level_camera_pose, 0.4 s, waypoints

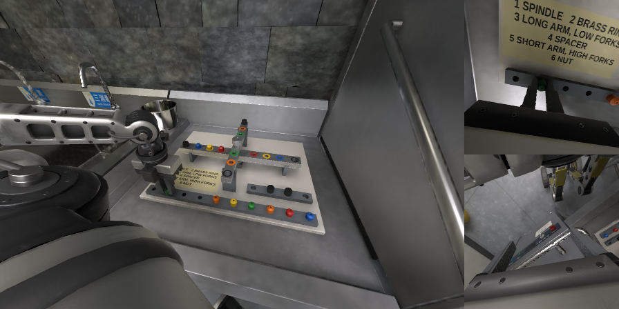R 324 117 -136, 0 100 0, -77 0 64, 110. L -195 371 304, 0 100 0, 98 0 -22, 17. Base. Head 40 38. Camera 414, 0 62 79, 100 0 0
R581529216500600500423500564110 L451593326500600500598500478017 B500500500 E500500

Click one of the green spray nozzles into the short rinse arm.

L451589326500600500598500478000 E499500
